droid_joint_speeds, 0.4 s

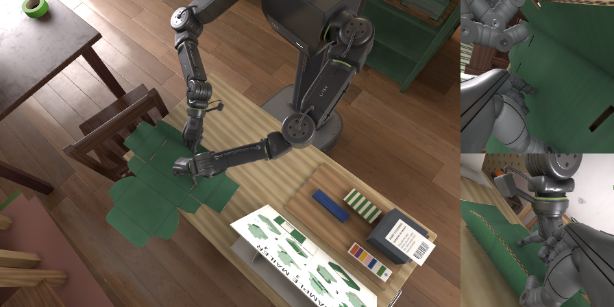R joints 62 26 -79 94 26 -42 48, 585 40 60, 30 22 -93, 75 55 37, 18, tips 14 19 89, 14 61 92, 5 36 63, -8 34 56, -18 33 50. L joints 71 20 -84 52 100 -40 -65, 678 70 10, 35 5 -94, -21 98 -3, 60, tips 10 10 102, 13 -88 104, 5 -37 62, -8 -33 56, -18 -33 50. Torso joints 671. Base. Camera 694 531 1071, -17 -36 -92, -77 63 -11

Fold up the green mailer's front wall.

[-0.11, 0.08, 0.03, 0.16, -0.17, -0.03, 0.09, 0.78, 0.000, 0.000, 0.000, 0.000, 0.000, 0.000, 0.000, 0.000, 0.000, 0.000, 0.000, 0.000, 0.000, 0.000, 0.000, 0.00, 0.00, 0.00, 0.01, 0.00, 0.00, 0.00, 0.44, 0.000, 0.000, 0.000, 0.000, 0.000, 0.000, 0.000, 0.000, 0.000, 0.000, 0.000, 0.000, 0.000, 0.000, 0.000, 0.000, 0.000, 0.000, 0.000]
